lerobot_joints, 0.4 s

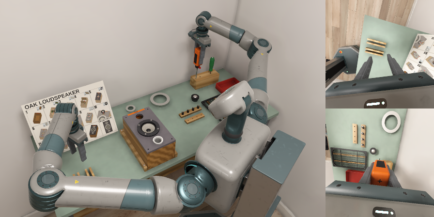R joints 123 67 -110 81 -79 102 -56, 569 -583 1062, 0 1 -100, 93 -37 -1, 42. L joints 112 49 -107 102 -76 87 -37, 600 303 988, 0 0 -100, 100 5 0, 56. Torso joints 635. Base. Camera -169 681 1990, 46 -58 -68, -77 -64 2
{"right_j1.pos": 122.6, "right_j2.pos": 67.5, "right_j3.pos": -109.6, "right_j4.pos": 80.7, "right_j5.pos": -79.0, "right_j6.pos": 102.4, "right_j7.pos": -55.7, "right_grip.pos": 33, "left_j1.pos": 112.3, "left_j2.pos": 49.1, "left_j3.pos": -107.1, "left_j4.pos": 101.9, "left_j5.pos": -76.2, "left_j6.pos": 86.9, "left_j7.pos": -36.8, "left_grip.pos": 44, "t1.pos": 634.6, "forward.pos": 0.0, "left.pos": 0.0, "turn_left.pos": 0.0}

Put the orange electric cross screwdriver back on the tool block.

{"right_j1.pos": 117.5, "right_j2.pos": 64.7, "right_j3.pos": -109.6, "right_j4.pos": 60.0, "right_j5.pos": -82.9, "right_j6.pos": 100.1, "right_j7.pos": -73.7, "right_grip.pos": 25, "left_j1.pos": 112.3, "left_j2.pos": 49.1, "left_j3.pos": -107.1, "left_j4.pos": 101.9, "left_j5.pos": -76.1, "left_j6.pos": 86.9, "left_j7.pos": -36.8, "left_grip.pos": 44, "t1.pos": 634.7, "forward.pos": 0.0, "left.pos": 0.2, "turn_left.pos": 0.0}
